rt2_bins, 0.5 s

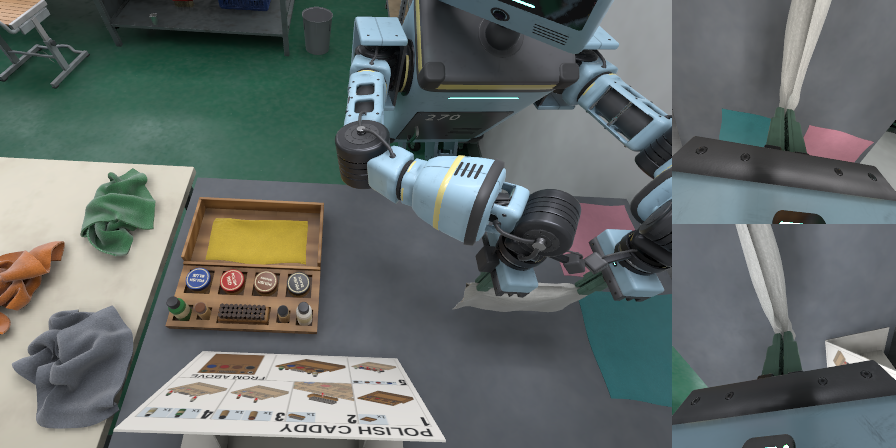R 599 -93 189, 1 -1 -100, 100 -10 1, 2. L 614 104 188, 0 0 -100, -100 9 0, 2. Base. Camera 831 -413 770, -54 7 -84, 6 100 4

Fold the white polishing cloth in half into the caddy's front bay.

0 128 128 128 128 128 128 255 128 128 128 128 128 128 255 119 81 128
